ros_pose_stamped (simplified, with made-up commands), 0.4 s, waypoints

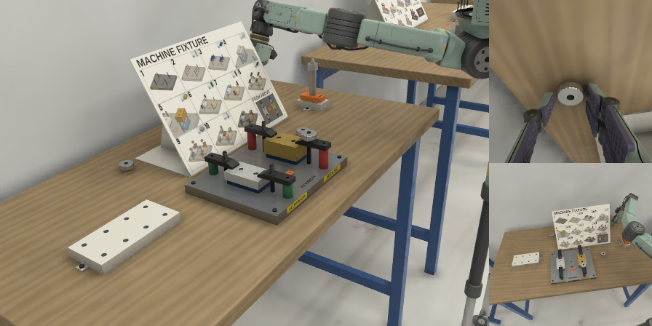R 868 169 28, 9 38 -92, -97 24 0, 44. Base. Camera -125 1436 581, 56 -69 -45, -80 -60 -6
pose: {position: {x: 0.8680, y: 0.1686, z: 0.0280}, orientation: {x: -0.604, y: 0.772, z: 0.125, w: 0.157}}
gripper: {position: 0.0442}
base: {forward: 0.0000, left: 0.0000, turn_left: 0.000}

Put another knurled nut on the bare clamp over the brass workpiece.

pose: {position: {x: 0.8678, y: 0.1682, z: 0.0206}, orientation: {x: -0.616, y: 0.788, z: 0.000, w: 0.004}}
gripper: {position: 0.0458}
base: {forward: 0.0000, left: 0.0002, turn_left: 0.000}
